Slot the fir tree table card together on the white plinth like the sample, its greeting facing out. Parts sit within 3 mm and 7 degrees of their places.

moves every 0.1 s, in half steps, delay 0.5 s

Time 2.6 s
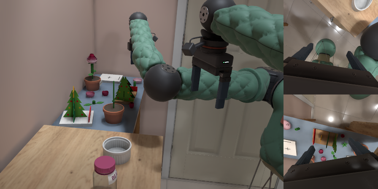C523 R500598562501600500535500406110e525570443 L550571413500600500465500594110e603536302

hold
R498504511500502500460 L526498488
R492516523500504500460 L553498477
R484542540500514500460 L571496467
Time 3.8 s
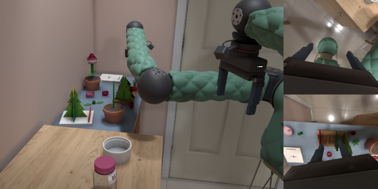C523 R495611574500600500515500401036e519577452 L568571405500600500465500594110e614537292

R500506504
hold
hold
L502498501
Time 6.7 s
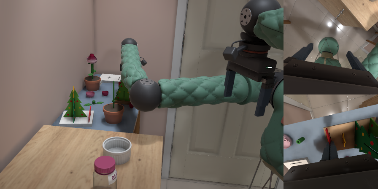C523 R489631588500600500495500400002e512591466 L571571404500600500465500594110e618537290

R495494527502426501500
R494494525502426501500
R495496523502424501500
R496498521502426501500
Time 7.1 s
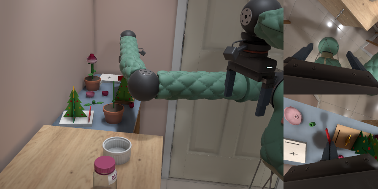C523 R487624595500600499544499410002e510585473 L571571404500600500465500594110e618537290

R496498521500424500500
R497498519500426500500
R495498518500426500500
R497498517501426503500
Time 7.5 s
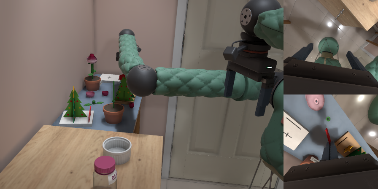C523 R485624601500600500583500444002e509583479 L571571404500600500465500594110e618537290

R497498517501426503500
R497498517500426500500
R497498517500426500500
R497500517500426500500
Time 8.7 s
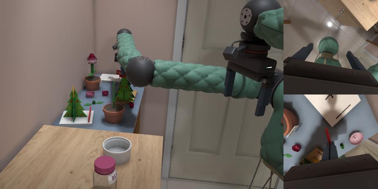C523 R481625613500600500552500586002e507578490 L571571404500600500465500594110e618537290

R497502519501426503500
R494502520501426503500
R495502523500426500500
R493504526500424500500
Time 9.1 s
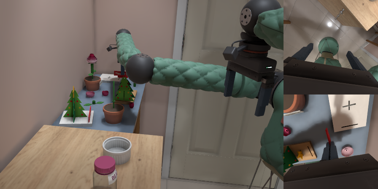C523 R479626617501600500501500600002e507576494 L571571404500600500465500594110e618537290

R491504530500424500500
R490504534502424501500
R490506541502428501500
R489508547502428501500
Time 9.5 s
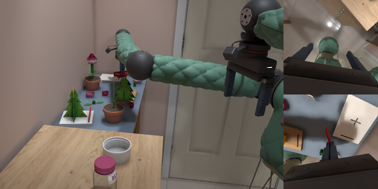C523 R478628621500600500450500586002e507574499 L571571404500600500465500594110e618537290

R489512547500440500500
R493514538500458500500
R496510521500478500500
hold
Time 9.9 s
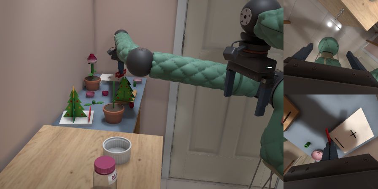C523 R476629628500600500412500548002e507573505 L571571404500600500465500594110e618537290

R501494498501498503500
hold
R503496499500500500500
hold
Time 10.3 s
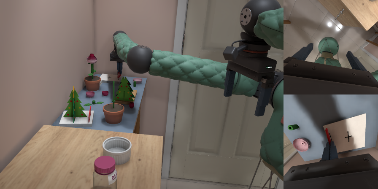C523 R473633637501600500401501512002e507573515 L571571404500600500465500594110e618537290

R501500498
R502502497
R502504497
R501506498
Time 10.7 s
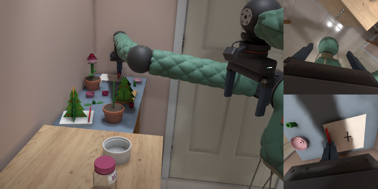C523 R473633637499600500401499510002e507572516 L571571404500600500465500594110e618538290

R501508498
R503508499
R503506499
R503506499
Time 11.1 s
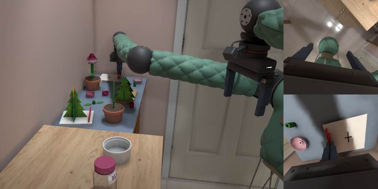C523 R473634637500600500401500510002e507573516 L571571404500600500465500594110e618537290

R503502499
hold
hold
R503496499
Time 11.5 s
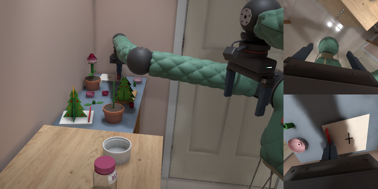C523 R473636637500600500401500510002e507574516 L571571404500600500465500594110e618537290

hold
hold
hold
R503496499500500500522
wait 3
R501488498
R502470497500502500500
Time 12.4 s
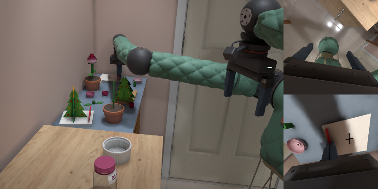C523 R473637637500600500401500510002e507575516 L571571404500600500465500594110e618537290

R504448490500506500500
R506426475500514500500
R510420454500524500500
R513428430500536500500
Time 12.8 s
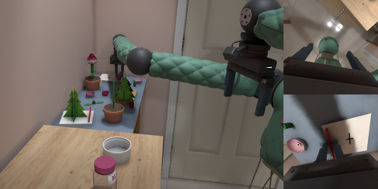C523 R473637637500600500401500510024e507575516 L571571404500600500465500594110e618537290

R514446414500548500500
R514468411500556500500
R513480416500562500500
R515484420498566499500
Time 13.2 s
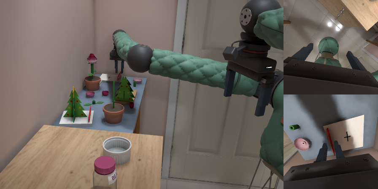C523 R473629635500600500401500515024e507570514 L571571404500600500465500594110e618538290

R516480423498568499500
R517476425498568499500
R517472425500568500500
R519470425500568500500e513518430
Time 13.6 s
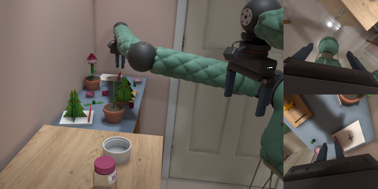C523 R476617619500600501411500546024e508566498 L571571404500600500465500594110e618538290

R521472421500564500500e517522425
R524474413498560499500
R524476406498552499500
R525478400498542499500
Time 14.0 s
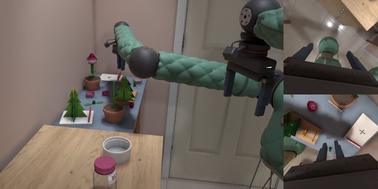C523 R478614603500600500442500582024e510567482 L571571404500600500465500594110e618537290

R525482409500530500500
R519490429500518500500
R512498451498510499500
R507500478
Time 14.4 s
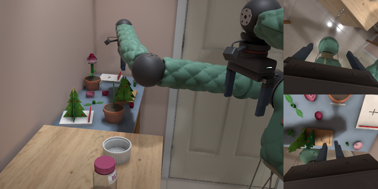C523 R482609587500600500485500599024e514569467 L571571404500600500465500594110e618537290

hold
R502498501500500500500
hold
R502502501
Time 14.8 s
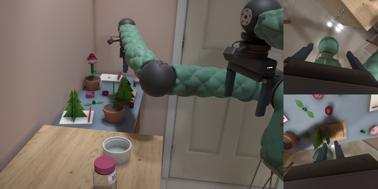C523 R486606568500600500509500600024e521570450 L571571404500600500465500594110e618537290

R501520503
R501538503
R501552503
R502552501
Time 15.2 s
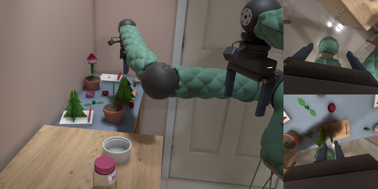C523 R487606565500600500511500599024e522571447 L571571404500600500465500594110e618537290

R502544501
R502530501500500500476
R503516502
hold
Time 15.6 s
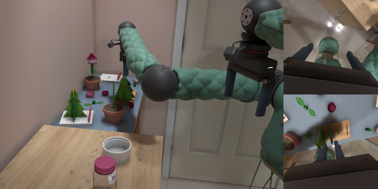C523 R487611565500600500511500599024e522573447 L571571404500600500465500594110e618537290

R503500499
hold
hold
R502500501
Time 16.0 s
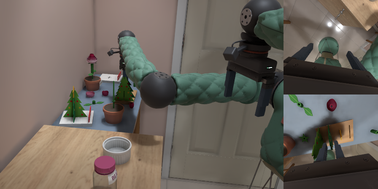C523 R487620565500600500511500599018e521579446 L571571404500600500465500594110e618537290

hold
hold
R502478501
R498454506500498500500
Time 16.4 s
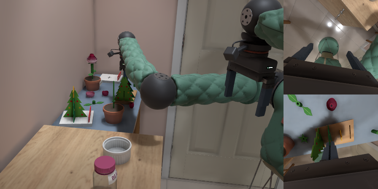C523 R487621565501600500511500599002e521579446 L571571404500600500465500594110e618537290

R489434524500492500500
R480432547500482500500
R468444572499470502500
R461462587499460502500
R458480592499448502500
R461494587502440501500
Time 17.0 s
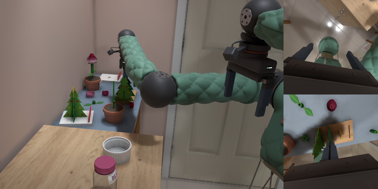C523 R487617566500600500510500599002e521577447 L571571404500600500465500594110e618537290

R465500582502434501500
R469504575501432503500
R471506572501430503500
R474508571502432501500
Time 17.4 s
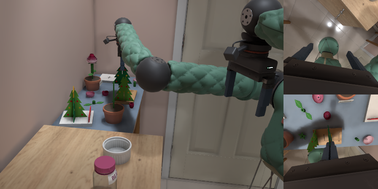C523 R480606579501600500490500600002e516568461 L571571404500600500465500594110e618537290

R475508574502432501500
R472510577501432503500
R471510586501434503500
R471514591502442501500
